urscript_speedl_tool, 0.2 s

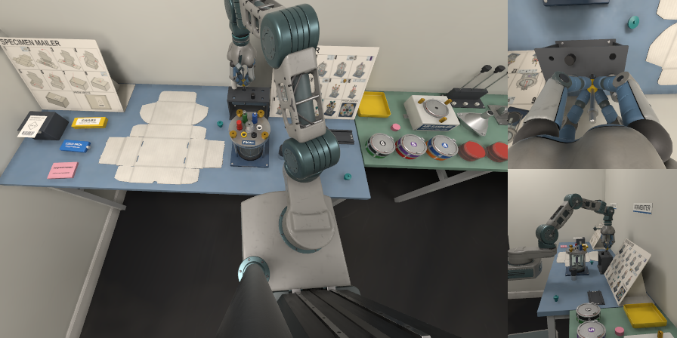R -44 573 661, 0 100 0, -66 0 75, 13, tips 0 -16 156, 16 0 157, 0 16 157, -16 0 157. Base. Camera 756, 0 92 40, 100 0 0

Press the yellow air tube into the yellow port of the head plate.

speedl(in_tool([0.000, -0.002, -0.253, 0.00, 0.00, 0.00]), a=5)
rq_move(254)
set_thumb([0.000, 0.000, 0.000])
set_index([0.000, 0.000, 0.000])
set_middle([0.000, 0.000, 0.000])
set_ring([0.000, 0.000, 0.000])
set_base([0.000, 0.000, 0.00])
